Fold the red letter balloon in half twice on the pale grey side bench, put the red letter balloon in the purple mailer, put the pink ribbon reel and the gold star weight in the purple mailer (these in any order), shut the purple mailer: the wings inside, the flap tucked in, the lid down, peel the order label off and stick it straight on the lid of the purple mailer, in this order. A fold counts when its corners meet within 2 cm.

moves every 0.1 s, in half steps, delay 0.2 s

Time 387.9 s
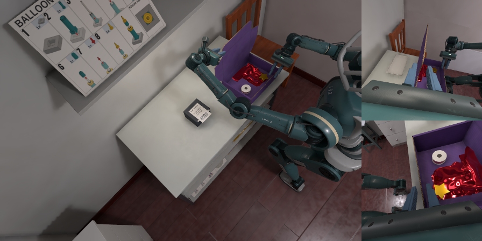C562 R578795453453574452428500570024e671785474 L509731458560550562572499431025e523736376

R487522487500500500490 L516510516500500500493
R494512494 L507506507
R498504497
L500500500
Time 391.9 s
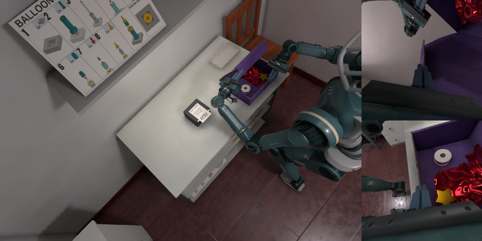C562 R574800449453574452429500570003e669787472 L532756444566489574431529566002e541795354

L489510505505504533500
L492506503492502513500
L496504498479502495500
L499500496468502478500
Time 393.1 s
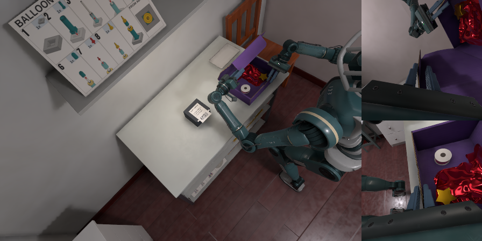C562 R575800450453574452428500570017e670787472 L532753443569500572448570550026e535790352

R501498502 L506488494482500483500
L505490497489500488500
hold
hold
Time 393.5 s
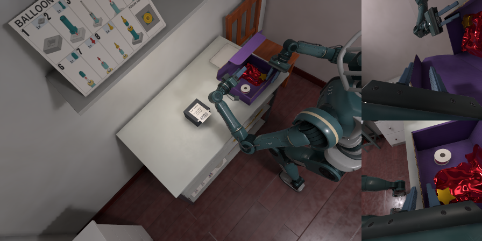C562 R575799450453574452428500570026e670787473 L533751442569500572457581541040e534788350

hold
hold
R508488509500500500503 L484498484496500498500
R518472519500500500505 L469496465494500494500
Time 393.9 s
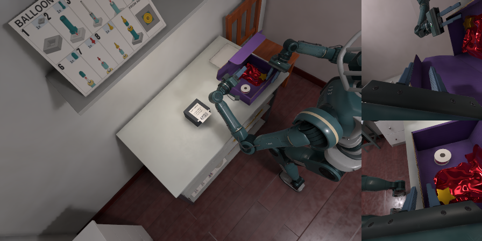C562 R575799450453574452428500570026e670787473 L533751442569500572458581541040e534788350

R529452536 L454494449493500497500
R534440547 L447494444496502501500
R534434561499500503500 L451492453501502512500
R532434572499498506500 L459494465508500523500
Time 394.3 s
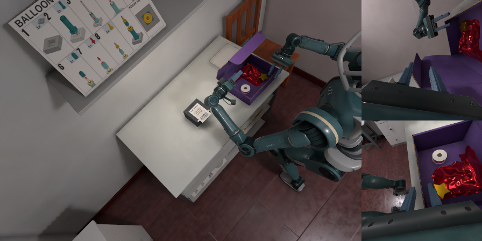C562 R580791457453574452428500570031e673783476 L524750432569501572459583537040e531785345

R529436579500498507500 L465494473512500533500
R527436579502500506503 L467496476512502535500
R523434581502500506500 L468494478513502537500
R519436581500500507500 L470494481514502539500
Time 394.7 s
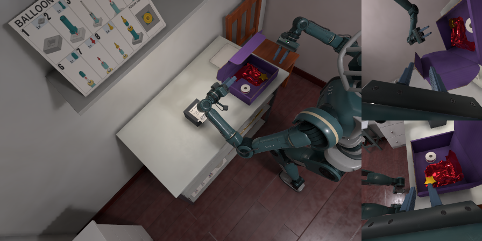C562 R587777473450572452428496569034e676775482 L516748426569511572443570543040e527780343

R510438583501498509500 L470494484516504545500
R503442580502498511503 L472496490516506549500
R494446574501500512500 L476496500516506552500
R485452568502500513500 L480496506515508555500
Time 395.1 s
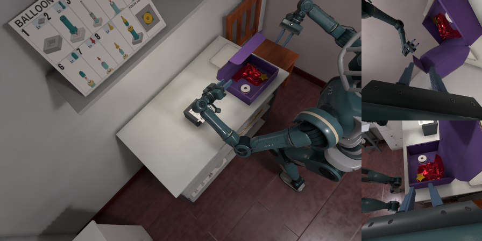C562 R589763491446569452428491569037e673765486 L510747422565525572426543552040e524774344

R474458558501500516500 L483498514516510556500
R465462548502498518503 L484500523518512558500
R458464534502498518500 L485502532515514558500
R454464524503500519500 L483502536512514557500
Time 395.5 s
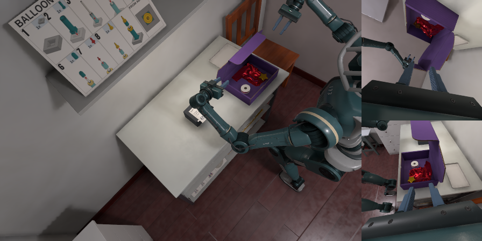C562 R584754503439563452428483568040e666756487 L506747425557541571420505560040e522769347

R461470514502500518500 L482502531510512547500
R471476507502500513500 L484502523508508533500
R482486502 L491502511504504517500
R493494500
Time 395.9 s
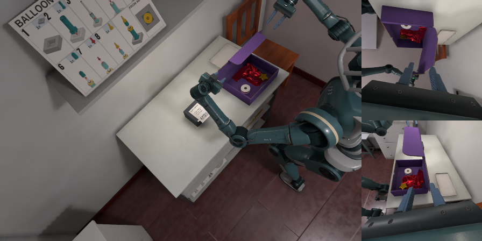C562 R576748507432556452430474567040e660751486 L503747431547554570430475567040e520764352

R500500500501500502500
hold
hold
R495500503497502499500 L491498508497506499500
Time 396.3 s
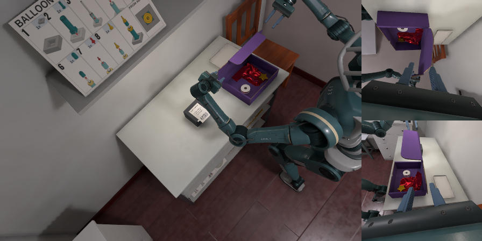C562 R575747507432555452431472567040e660751486 L502747431546555570431473567040e520763353

R490500507495504496500 L485494520493512497500
R484502508493504493500 L479492533491516497500e492434549
R480506506492504491496 L478494539488518496496e496416558
R468518492494504494500 L495508539492514498500
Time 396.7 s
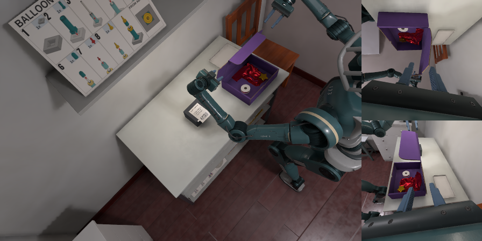C562 R573747508432555452432476569040e657749486 L499746435552557564436477573040e519756359

R459530479496502498492 L520526540496506501492
R458534473 L532536536
R463530474500500500496 L531532532500500500496
R472524480 L524524525
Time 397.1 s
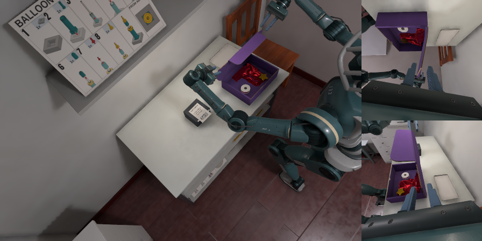C562 R566752505433556451432481571028e652750484 L502750443556559558440480578028e520752366

R480518485500500500492 L517518518500500500492
R489508491 L508510509
R495502496501500502493 L504502502500500500494
R500500500
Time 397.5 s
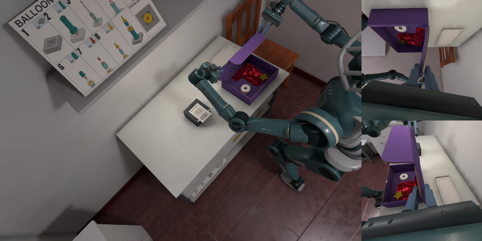C562 R561756501433556451432480571016e650753482 L505754447556559558440480578016e521756367

R501500502500500500492 L500500500500500500490
hold
hold
R502500499500506500500 L503500498502492499500
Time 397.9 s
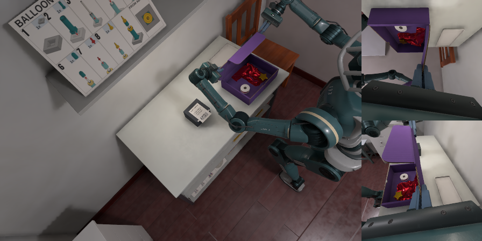C562 R561756501433555451432480571002e650753482 L505754447556559558440480578002e521756367

R502502496499514503500 L507502496503480498500
R504502492498524504500 L510502493507468496500
R505502489496530505500e549550505 L514504493508458494500
R505504487496532505500 L516504492507454493500
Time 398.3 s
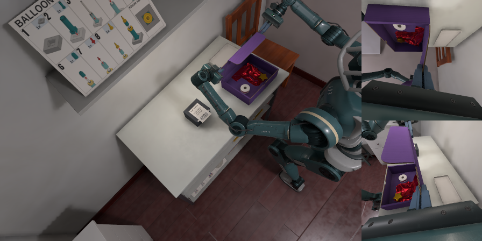C562 R562756501427554457440479577002e655759483 L506755447549557567430480569002e521762361

R505504487496532505500 L518504490509454492500
R503504486494534506500 L518504490509454492500
R503506486494538506500 L519504492510454493500
R503506483493542507500 L520504494510454493500
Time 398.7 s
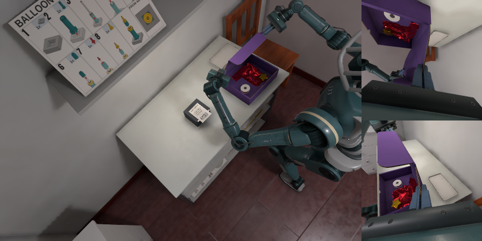C562 R564757498417549475461479590002e666769483 L509755444525550583410480539002e523773346

R502508482493544507500 L521506495510454493500
R503508479494546509500 L522506497510454493500
R503508479494546509500 L522506497510456493500
R500508478493544507500 L522506500510456493500
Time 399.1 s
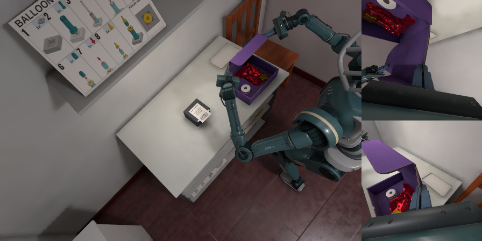C562 R565757495409542502494481598002e674778480 L513756443495543590402481503002e527779335

R495510479491544508500 L521506503509454492500
R494510477491544508500 L521506505509456492500
R494510477491544508500 L519508507509458492500
R493512476491544508500 L522508507510456490500
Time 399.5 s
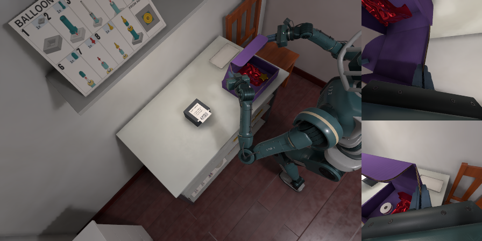C562 R566758491412536532529487595002e672786474 L517757442466536587406487468002e532786338

R493514476491542508500 L523510506510456490500
R495518475490540510500 L523512506510458490500
R495520472489540512500 L525516505512460489500
R498526468489538512500 L528520503514462488500
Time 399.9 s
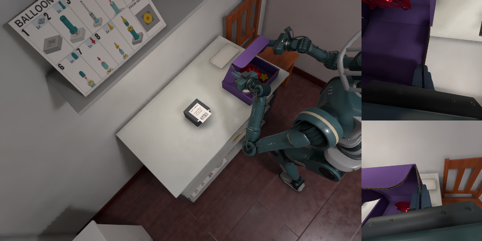C562 R566759487425529559561496579002e662793464 L521758442439530573423496437002e540795351

R501532466487536513500 L533526499515464490500
R514550457492524517500 L540544488518476495500
R527572450501508519500 L548564475520492501500
R532592452508494516500 L546584469517506508500e532534387
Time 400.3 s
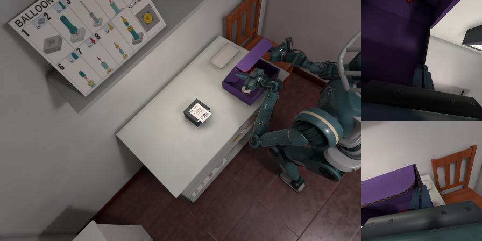C562 R568763482441521578580508559003e656800453 L527762440421521557443508418002e550802358

R529598461513486513500 L539590471513514515500e517512368
R520594469514484510500 L531586479508516516500e509498385
R513582479513486505510 L523574487505512514510e507494421
R503554491508490497509 L512546497497510509508
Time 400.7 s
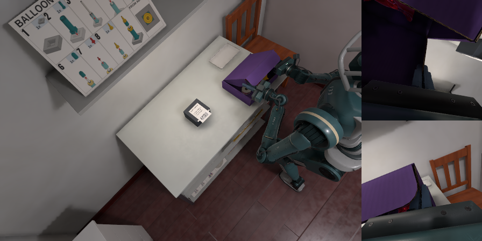C562 R576778474436502577576512564002e678809446 L534778432422503562438513422003e556806333

R499530496503490491518 L506522501492508506518
R501506502503492491500 L500506500491506504500
R503504501503494491520 L499504498492506506517
R503504501504496492500 L498502497492506506500
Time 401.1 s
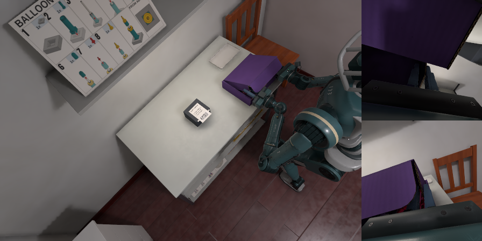C562 R577785472431499572572507569012e684809447 L536783432425500566434508425022e555804326

R504502499506496494500 L501502494492504506500
R515502487 L515502483496502505500
R530504473504498502500 L529504468501500504500
R539506461e539504483 L536506461504500502500
